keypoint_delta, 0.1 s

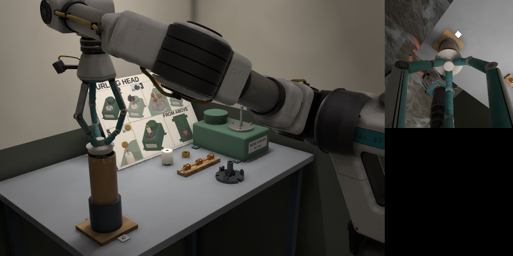R -211 339 911, -1 100 1, 54 0 84, 17, tips 0 -16 198, 13 8 199, -11 7 198. Base. Camera 575, 0 32 95, 100 0 0

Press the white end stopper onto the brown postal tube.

R502510497507501518490501492t500509497i488492496m510494497
